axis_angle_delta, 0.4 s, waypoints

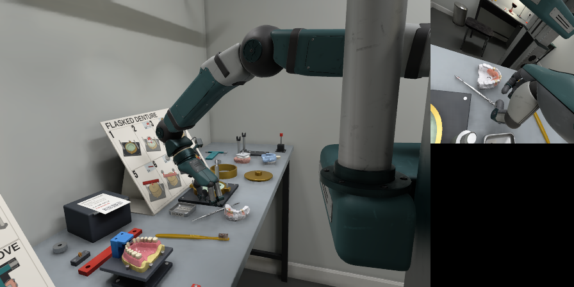R 296 466 30, 12 -9 -99, -58 -81 0, 8, tips 17 30 106, 18 63 107, 6 43 75. Base. Camera -388 248 364, 94 27 -22, 27 -96 -4

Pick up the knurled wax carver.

position: 0.2 -0.2 -3.5; rotation: -0.90 0.43 0.06 0.1; gripper: 0.8; thumb: 0.0 0.0 0.0; index: 0.0 0.0 0.0; middle: 0.0 0.0 0.0
base: 0.0 0.0 0.0
